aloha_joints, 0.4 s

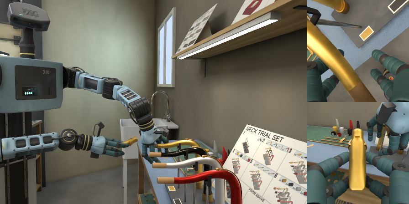R joints 27 22 -63 100 -1 -20 124, 500 107 166, 62 74 -25, 77 -64 2, 18, tips 19 -18 130, 19 17 130, -19 5 125, -19 -5 125. L joints 79 6 -94 43 -117 83 -59, 637 159 142, 19 36 -91, -15 -91 -39, 43, tips 19 30 131, 19 -30 131, -19 -30 131, -19 30 131. Torso joints 825. Base. Camera 1046 -660 427, -47 88 -7, 88 47 1
[1.380, 0.107, -1.649, 0.749, -2.050, 1.455, -1.031, 0.39, 0.019, 0.030, 0.131, 0.019, -0.030, 0.131, -0.019, -0.030, 0.131, -0.019, 0.030, 0.131, 0.468, 0.390, -1.107, 1.737, -0.016, -0.346, 2.173, 0.16, 0.019, -0.018, 0.130, 0.019, 0.017, 0.130, -0.019, 0.005, 0.125, -0.019, -0.005, 0.125, 0.825, 0.000, 0.000, 0.000]

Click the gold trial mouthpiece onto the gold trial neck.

[1.374, 0.132, -1.596, 0.750, -2.013, 1.432, -0.935, 0.39, 0.019, 0.030, 0.131, 0.019, -0.030, 0.131, -0.019, -0.030, 0.131, -0.019, 0.030, 0.131, 0.468, 0.390, -1.107, 1.737, -0.017, -0.346, 2.173, 0.03, 0.018, 0.015, 0.111, 0.017, -0.029, 0.092, -0.019, -0.027, 0.098, -0.019, 0.027, 0.098, 0.825, 0.000, 0.000, 0.000]
